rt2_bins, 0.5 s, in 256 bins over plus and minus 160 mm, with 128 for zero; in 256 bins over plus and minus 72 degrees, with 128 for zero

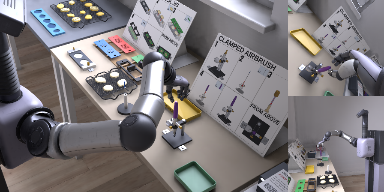R 515 -219 197, -1 0 -100, 97 -23 -1, 19, tips 13 25 104, 20 56 105, 5 57 105, -8 34 55. Base. Camera -240 -892 972, 53 59 -61, 74 -68 -1

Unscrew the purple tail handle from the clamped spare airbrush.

0 128 128 115 128 128 41 187 128 121 129 129 130 129 128 129 129 128 128 129 128 128 128
